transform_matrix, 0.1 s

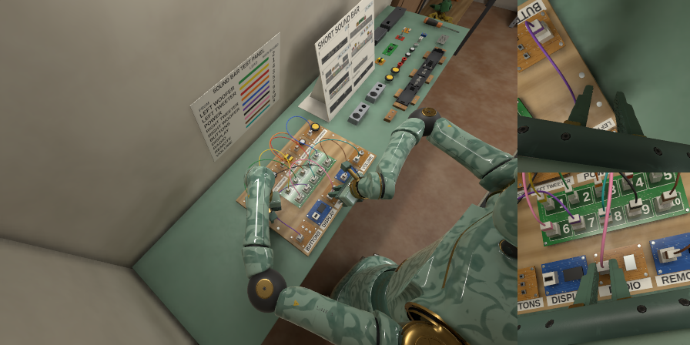R 477 -11 68, 48 8 -87, 17 -99 0, 17. L 566 244 63, -26 15 -95, 54 84 -1, 32. Base. Camera 357 392 869, 40 -28 -87, -66 -75 -6
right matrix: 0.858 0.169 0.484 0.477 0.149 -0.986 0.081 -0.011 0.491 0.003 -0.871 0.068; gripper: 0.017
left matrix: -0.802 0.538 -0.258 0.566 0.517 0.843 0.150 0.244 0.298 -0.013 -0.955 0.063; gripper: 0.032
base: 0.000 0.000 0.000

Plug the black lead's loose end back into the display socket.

right matrix: 0.859 0.169 0.484 0.476 0.149 -0.986 0.081 -0.011 0.491 0.003 -0.871 0.067; gripper: 0.000
left matrix: -0.803 0.538 -0.256 0.561 0.516 0.843 0.154 0.237 0.299 -0.008 -0.954 0.041
